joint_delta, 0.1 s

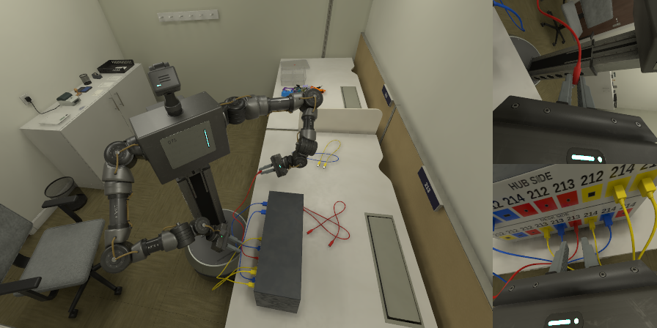R joints 50 29 -87 116 -25 -51 -101, 463 -1 137, 48 54 -69, 75 -66 0, 25. L joints 79 76 -117 120 -51 46 -115, 211 302 224, -51 -76 -40, -63 1 78, 12. Torso joints 809. Base. Camera 925 -137 1127, -63 31 -71, 52 85 -9

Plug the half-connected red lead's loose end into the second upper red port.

R562524506541421583491500 L525430537479486525589488 B500500500
